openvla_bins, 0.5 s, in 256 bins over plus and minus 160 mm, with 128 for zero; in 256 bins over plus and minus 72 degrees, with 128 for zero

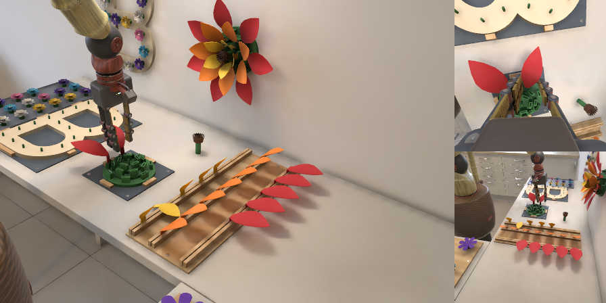R -285 -35 1169, -2 78 62, 69 -44 58, 37. Base. Camera 647, 6 -86 -51

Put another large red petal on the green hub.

128 128 128 128 128 128 111 128 128 128
